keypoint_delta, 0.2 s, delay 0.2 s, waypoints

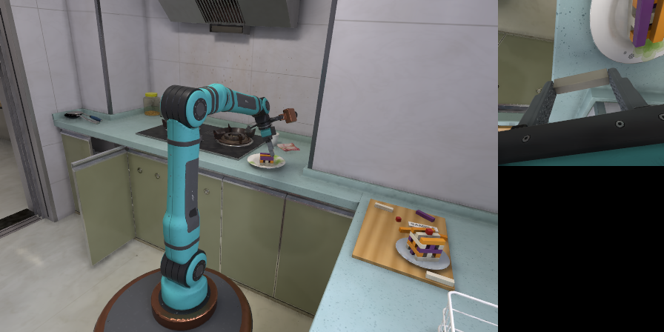R 142 520 1423, 34 94 -1, 3 0 100, 71. Base. Camera 1030, 2 39 92, 100 -6 0

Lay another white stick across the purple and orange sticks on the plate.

R458509616497499503502499494 B500500500
